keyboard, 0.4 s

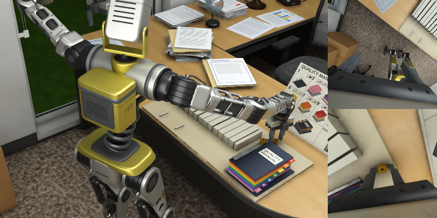R 523 1201 1435, 0 100 0, 93 0 37, 40. L -249 791 1675, 0 100 0, 84 0 -54, 110. Base. Camera 1972, 1 59 81, 100 -2 0

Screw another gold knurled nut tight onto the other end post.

R> f7
